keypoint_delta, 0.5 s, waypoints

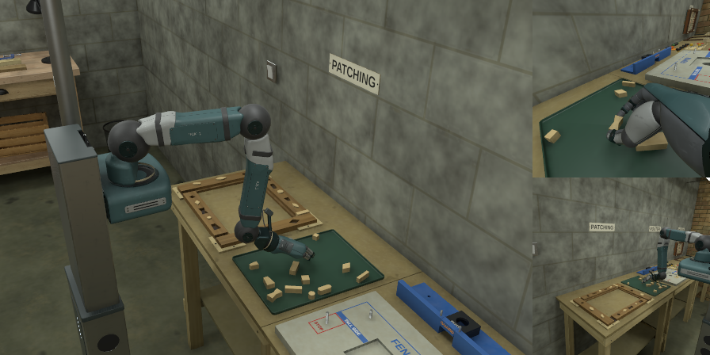R 132 1031 1471, 45 66 60, 80 0 -60, 17, tips 15 24 124, 15 67 125, 7 44 69. Base. Camera 1073, 0 46 89, 100 0 0

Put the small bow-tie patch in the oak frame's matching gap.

R504483514512501491488501509t500504499i500497499m500500500 B500500500
